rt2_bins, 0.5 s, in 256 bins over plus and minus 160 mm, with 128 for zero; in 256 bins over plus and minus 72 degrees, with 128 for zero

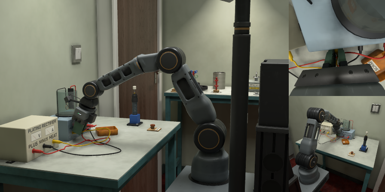R 598 43 43, 39 2 -92, 5 -100 0, 10. Base. Camera -191 1320 416, 36 -92 -16, -93 -36 -1

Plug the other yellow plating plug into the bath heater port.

0 128 128 128 128 128 128 186 128 128 128
